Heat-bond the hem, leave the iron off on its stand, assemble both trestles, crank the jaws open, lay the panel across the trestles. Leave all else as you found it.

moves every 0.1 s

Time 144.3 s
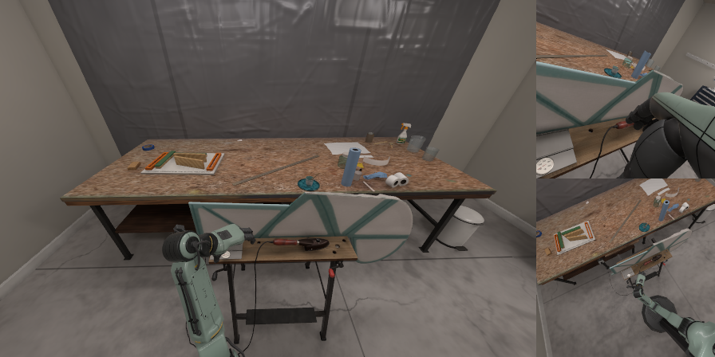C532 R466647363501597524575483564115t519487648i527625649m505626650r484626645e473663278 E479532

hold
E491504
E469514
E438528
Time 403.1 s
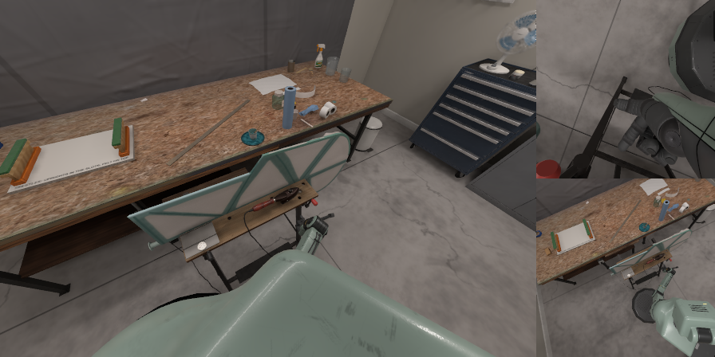C550 R548731373478542588510591460000t569602608i521567651m508552590r487548580e507661264 E440550

R532518517t469453489
R536505519t469453488
R541492521t468451488
R538476520t468451487
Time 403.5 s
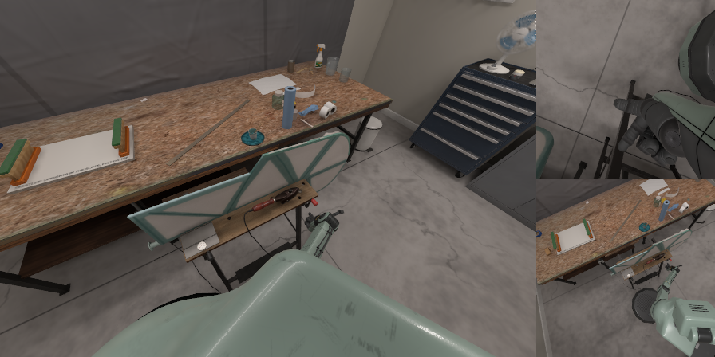C550 R563734382478541588510591460000t569602608i521567651m508552590r487548580e520653278 E440550

R531463517t469453488
R517457509t469453489
R503456502t469453488
R492460496t469453489
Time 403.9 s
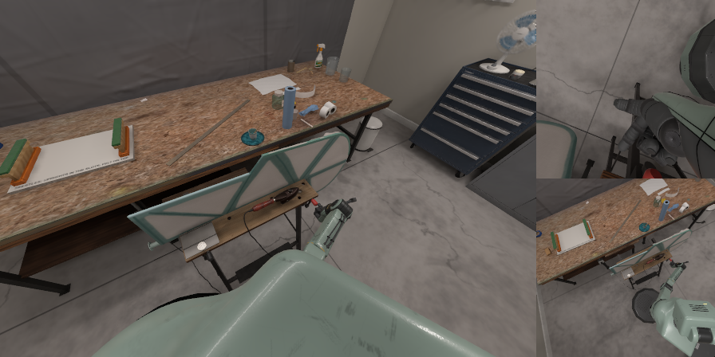C550 R571717386478543588510590459000t569602608i521567651m508552590r487548580e524650281 E440550

R482465491t469452488
R474471487t469453489
R466480482t468451488
R458491478t469453489i495495498
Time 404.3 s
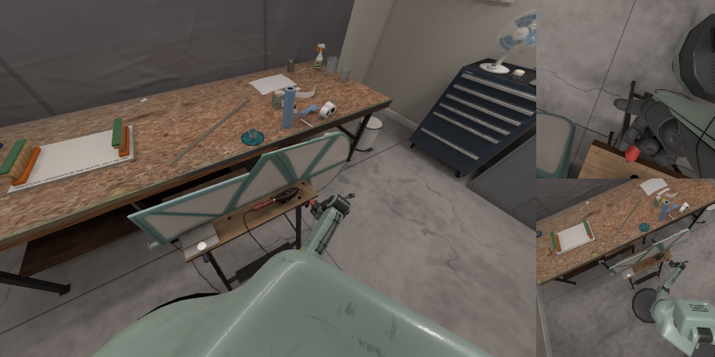C550 R562704381479543588511590458000t569602608i521567651m508552590r487548580e515656273 E440550

R455508476t469453489i495494498
R458524478t467451487i495493498
R468538483t468451487i495494497
R480546489t469453488
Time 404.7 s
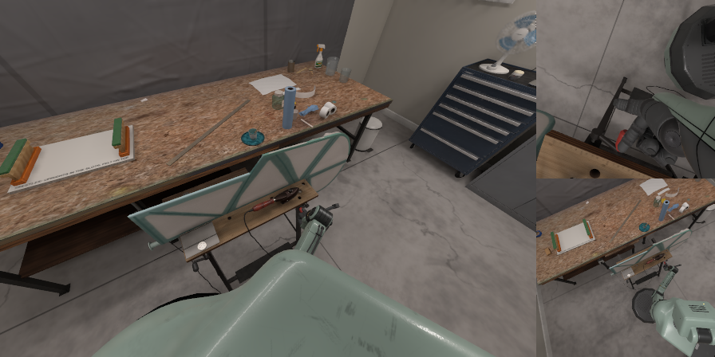C550 R545712372479543588511590459000t569601608i522564651m508552590r487548580e504663261 E440550

R490534494t469453489
R497514497t467451487i495493497
R500502499t469453489i495492497
Rt469452488i495491497
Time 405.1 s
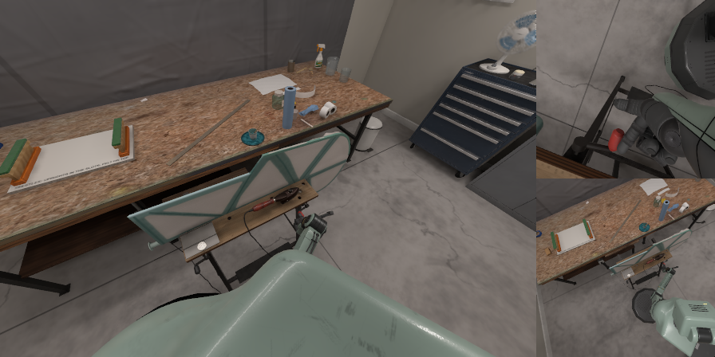C550 R543721370478542588510591459000t569602608i522562649m508552590r487548580e502663259 E440550

R500502500t468451488i495495498
R506516504t469453489i494498499
R514534508t469453489
R523535512t469453489
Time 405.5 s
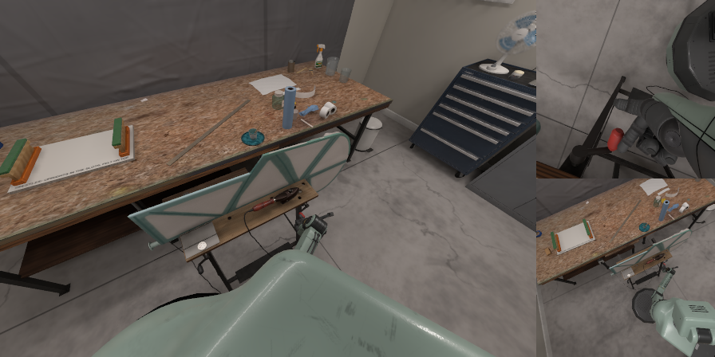C550 R546728372478542588510591459000t569601608i522565651m508552590r487548580e505662262 E440550

R529526515t467451487
R533515517t467451488i495494497
R538502520t469453489i495493497
R542489522t469453488i495492497
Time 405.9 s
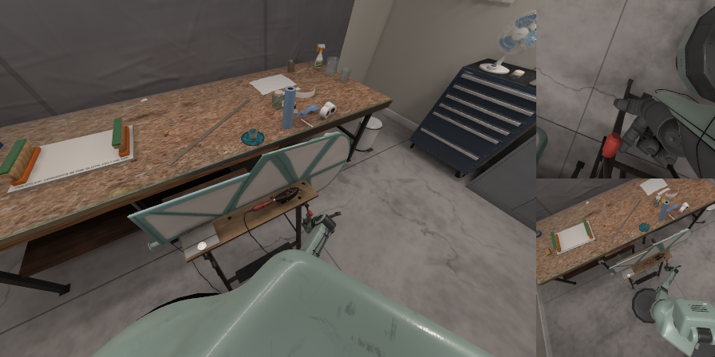C550 R560736380478541588510591460000t569602608i522565651m508552590r487548580e517655275 E440550

R538473521t467451488i495490496
R528461516t469453489
R514455508t469453489
R502453501t468451488i496488496
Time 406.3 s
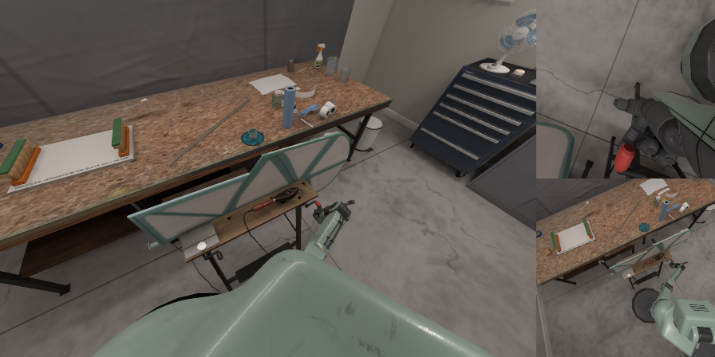C550 R571721386478542588510591459000t569602608i522564651m508552590r487548580e524649282 E440550

R489458495t469453489i497487496
R480465491t469453488i497486495
R472473485t467451488i497486494
R462482480t467451487i500484494
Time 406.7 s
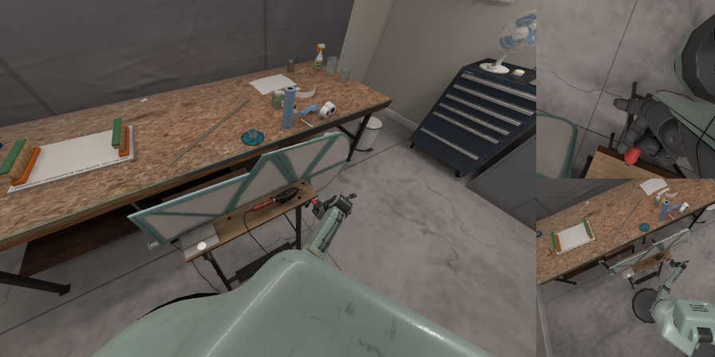C550 R565705382479543588511590459000t569601608i523560650m508552590r487548580e518655275 E440550

R454495476t469453488i500487495
R454512476t469454489
R461526479t467451487i495496498
R471540485t469453489i494499499
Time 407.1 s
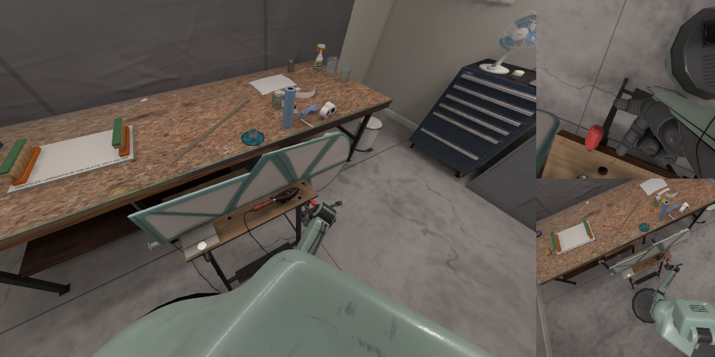C550 R548709373479543588511590458000t569601608i523559649m508552590r487548580e506662263 E440550

R485547491t469454489i494500499
R500549499t467452488i494495498
R513546507t469453489
R524534512t469454489i495495498
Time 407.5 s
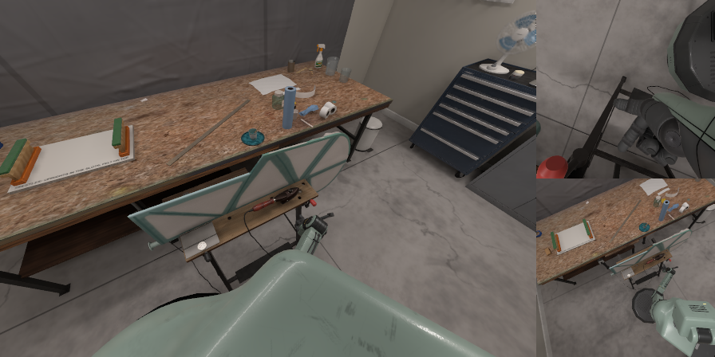C550 R546730373478542588510591460000t569601608i522566651m508552590r487548580e506662263 E440550

R529523515t467452488
R535511518t467452487
R541499522t469453488i495493497
R541483522t469454489
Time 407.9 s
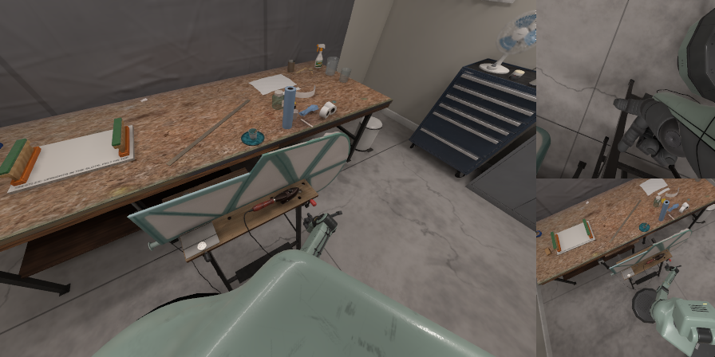C550 R561735381478541588510591460000t569602608i522566651m508552590r487548580e519654277 E440550

R534468519t467451487i495492497
R523459511t469453489i495495498
R509454505t469453489
R496456498t467452488i495492497
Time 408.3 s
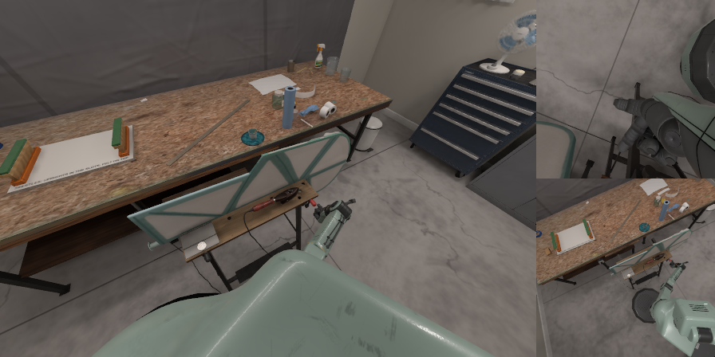C550 R572719386478542588510591459000t569601608i522566651m508552590r487548580e524649282 E440550

R486462493t469453489
R478469489t469453488
R468478484t467452488i495493497
R460487479t467451487
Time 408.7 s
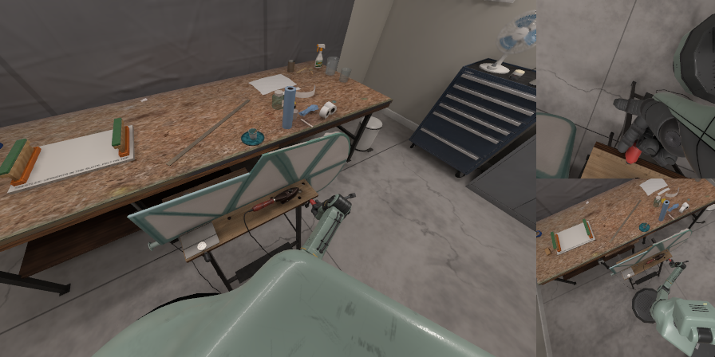C550 R563705382479543588511590458000t569601608i522564651m508552590r487548580e516656274 E440550

R459502478t469453488i495492497
R464514481t469454489i495496498
R473522485t469453488i495495498
R481524490t469453489i495495497
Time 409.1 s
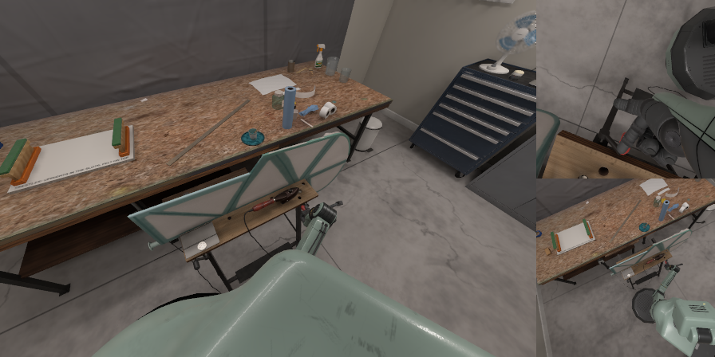C550 R549708374479543588511590459000t569601608i522563650m508552590r487548580e506662263 E440550

R489521494t469453488i495494497
R494517496t467452488i495494497
R501510491t469453489i495494498
R508503483t469453489
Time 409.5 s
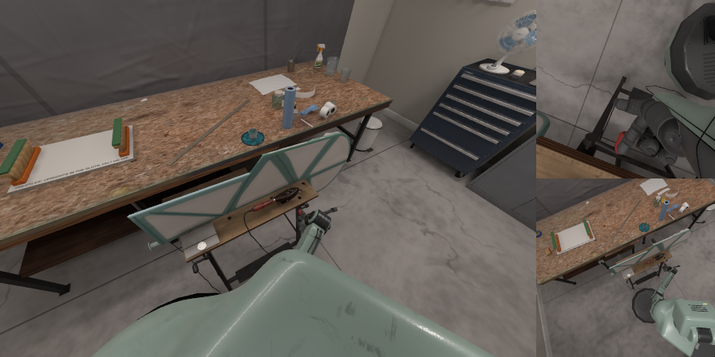C550 R546715371478542588510591459000t569601608i522561650m508552590r487548580e504663260 E440550

R513497476t469454489i495493497
R515493472t467451488i495493497
R515483472t467452488i495496498
R514474475t469454489i494497499
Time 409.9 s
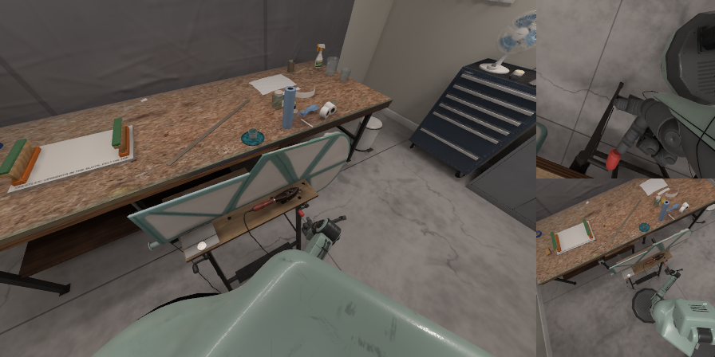C550 R552712359478542588510591459000t569601608i522563650m508552590r487548580e503664254 E440550

R510476482t469453488
R506485490t467451488
R503493496t469453489
Rt469453489
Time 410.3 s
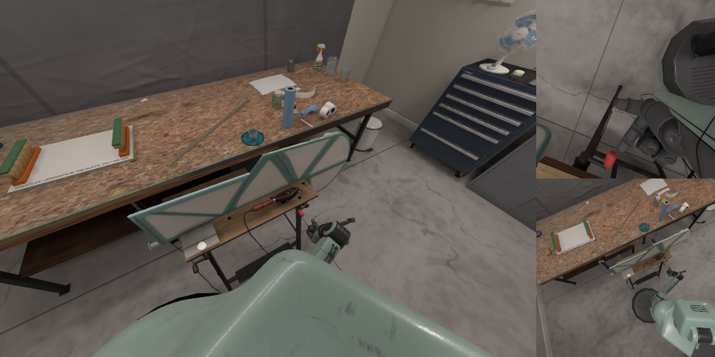C550 R555705354478542588510591459000t569602608i522565651m508552590r487548580e503664252 E440550

Rt467452488i495492497
Rt469453489i495495498
Rt469454489
R500497500t467451488i495493497
R500493500t467451487e500493500
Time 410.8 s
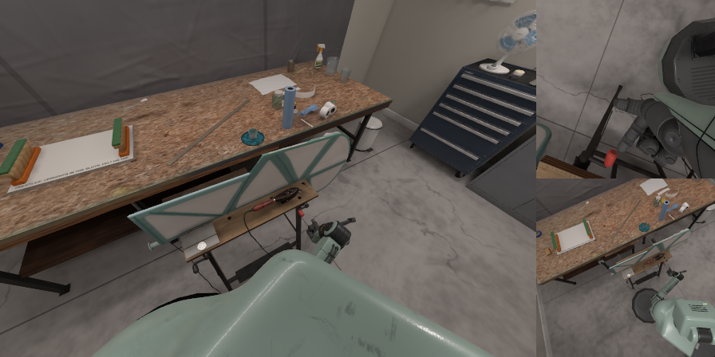C550 R555704354478542588510591459000t569602608i522565651m508552590r487548580e503665252 E440550

R500487500t469453488i495492497e500486500
R500483500t469453489i494495498e500481500
R500479500t467451487e500480500
R500474500t469453489i495493497e501479501
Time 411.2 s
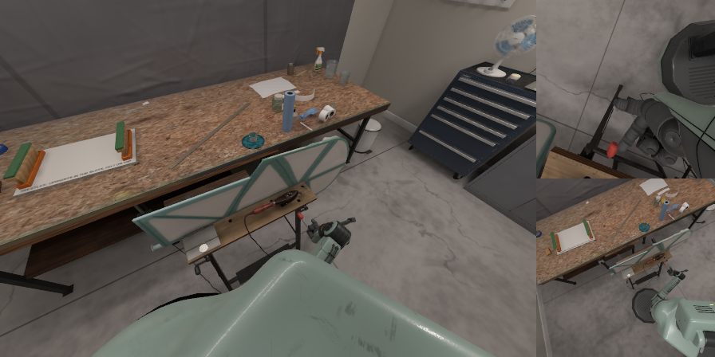C550 R555704354478542588510591459000t569601608i521567651m508552590r487548580e503666252 E440550

R500474500t469453489i495493497e501479501
R500478500t467452488i495492497e500479501
R500480500t469453489i495495498e500479500
R500480500t469453488e500479500
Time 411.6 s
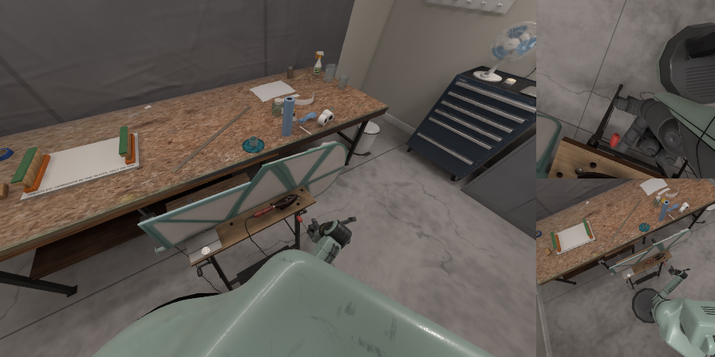C550 R555703354478542588510591459000t569601608i522566651m508552590r487548580e503666252 E440550

R500479500t467451488i495492497e500479500
R500479500t467451487e500479500
R500479500t469453488e500479500
R500479500t469453489i495493497e500479500
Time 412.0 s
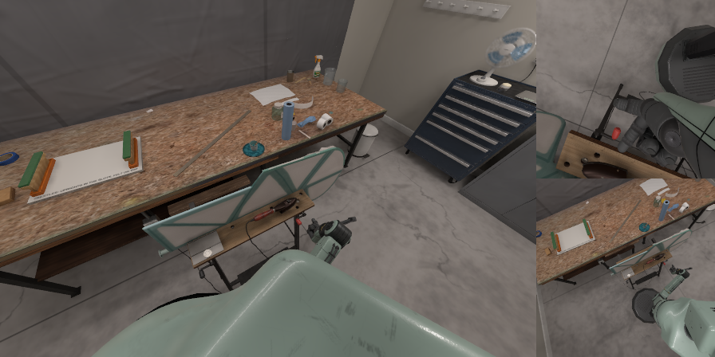C550 R555703354478542588510591459000t569601608i522565651m508552590r487548580e503666252 E440550

R500479500t469453488e500479500
R500480500t469453489i495493497e500479500
R499479500t469453488i494496498e500479500
R499479500t468452488e500479500
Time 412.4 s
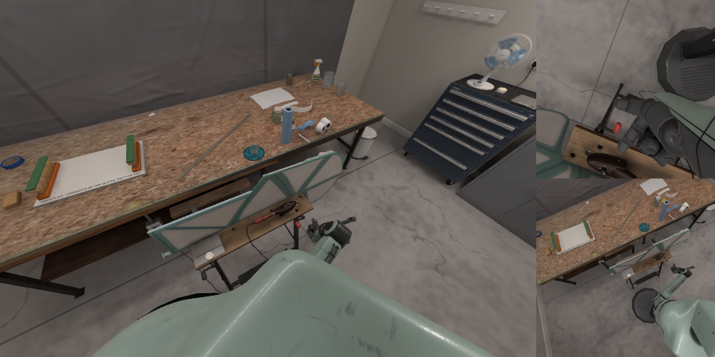C550 R555703354478542588510591459000t569602608i522565651m508552590r487548580e503666252 E440550

R500479500t469453489e500479500
R500480500t469453489e500479500
R500481500t469454489e500479500
R500484500t467451487e500479499
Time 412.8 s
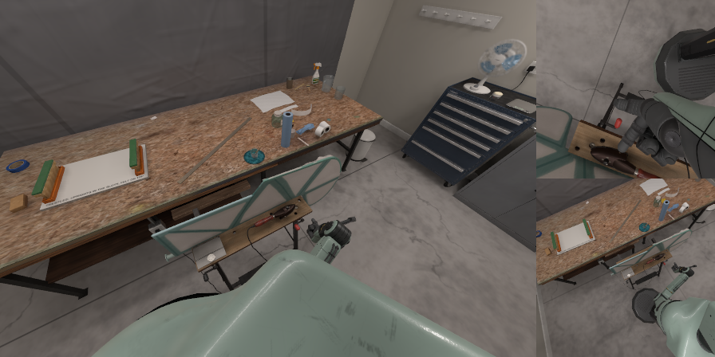C550 R555703354478542588510591459000t569602608i522566651m508552590r487548580e503666252 E440550

R500488500t468451488e499484499
Rt469453489e500492500
Rt469453488
Rt467451488
Rt469453489
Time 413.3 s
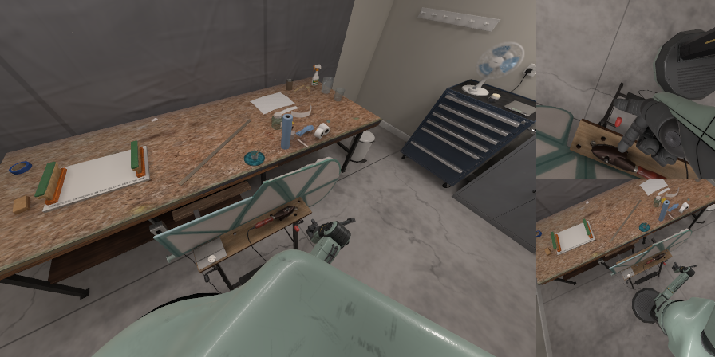C550 R555705354478542588510591459000t569602608i522565651m508552590r487548580e503664252 E440550

Rt469453489
Rt471454493
Rt470454494i494500499m500500501
Rt469448517i493519502m499502517r500499509
Rt468433533i494539501m498523545r499505536
Rt461410543i497549497m498550554r497542561
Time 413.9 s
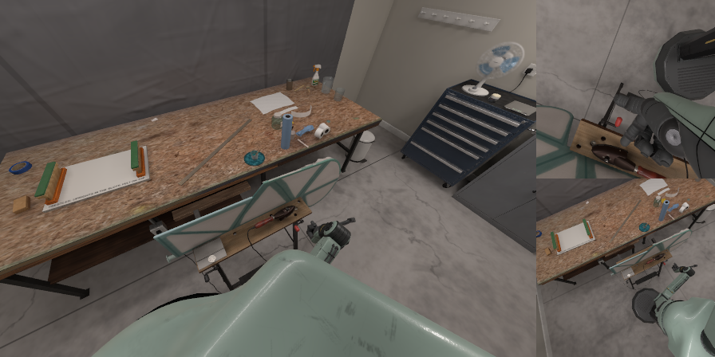C550 R555705354478542588510591459000t575605601i519586654m507556613r487546595e503664252 E440550

Rt457389547i500537495m499560537r497574552
R500499499t453379547i501522495m499543513r496569524
Rt451379547m500520501r501532502
Rt453376545i500504499m501513500r501512498
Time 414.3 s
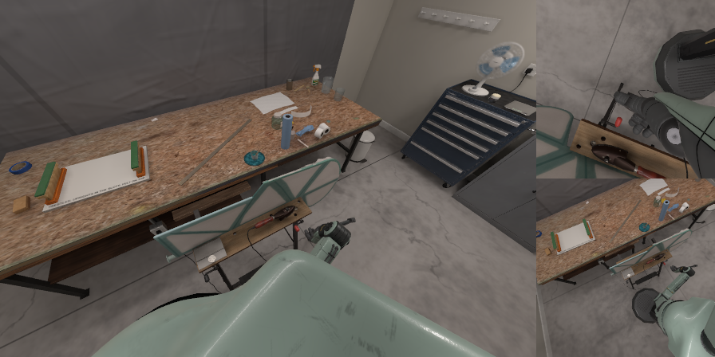C550 R555704354478542588510591459000t576605600i519625648m504616649r482621646e503664252 E440550

Rt451375543i500502499
Rt453378544m501507500
Rt452378544
Rt457378544
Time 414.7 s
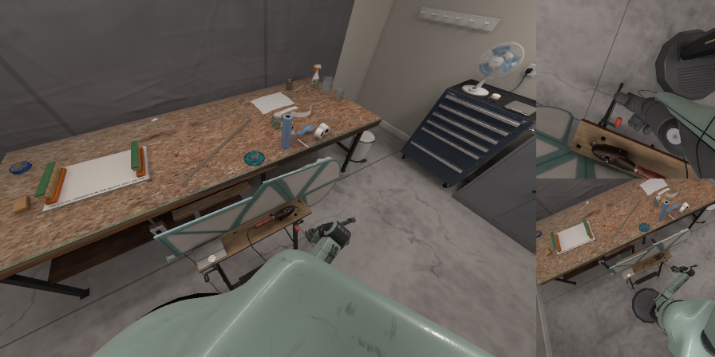C550 R555704354478542588510591459000t576605601i520622649m505625650r484626646e503664252 E440550

Rt455377544i500505498
Rt451378544
Rt456380544
Rt451377543i500506498
R499499501t452391546i500489502m500472501r500468500
R492495506500499499500t451405546i499479504m500476501r500472500
R484490513499498497500t452412546i500480504m500476500r500477499
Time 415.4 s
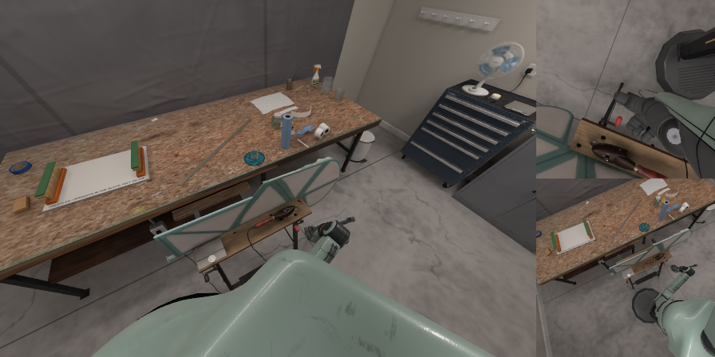C550 R554703355478542588511591459000t576606599i521608653m505604651r484601646e502664252 E440550

R474484520499496495500t449405546i501494501m501492499r500496499
R467479526499495494500t448414547i500493500m501487499r500490500
R464477528499494494500t449412548i500498500m500494499r500495500
R463476529499494494500t452418547i500493500m500491500r500492500
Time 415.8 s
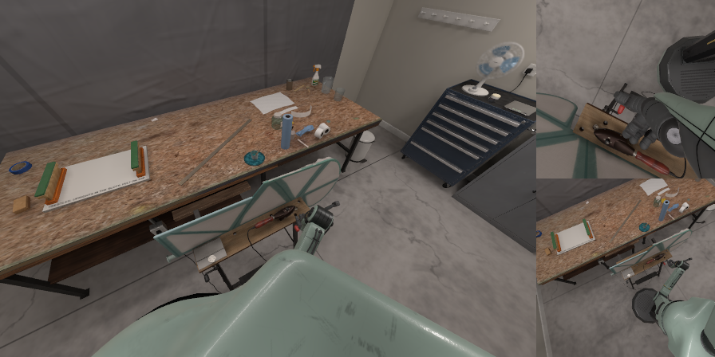C550 R541695365476546585522588458000t576605600i521594654m505590650r484590646e501664256 E440550

R463477529499494494500t452415545i502500500m500499500r500499500
R463477529499494494500t452419546i501497500m500495500r500495500
R463477528499494494500t451414547i500503500m500501500r500501500
R464477528499494494500t448417548i500489499m500486501r500485500
